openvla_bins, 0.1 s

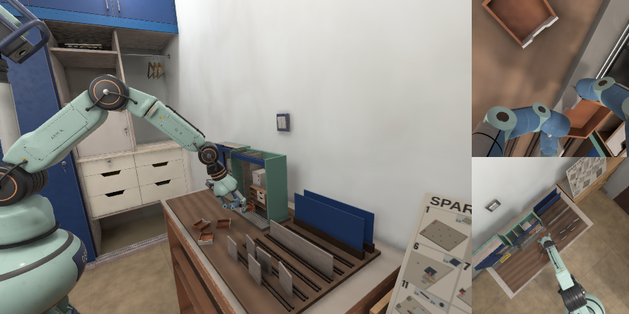R 2 202 840, 40 86 31, 85 -48 24, 38, tips 0 10 127, 32 16 147, -31 16 147. Base. Camera 476, -8 -97 -21

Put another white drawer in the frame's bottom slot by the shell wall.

134 128 130 128 128 128 41 128 128 128 128 128 128 128 128 128 128 128 128
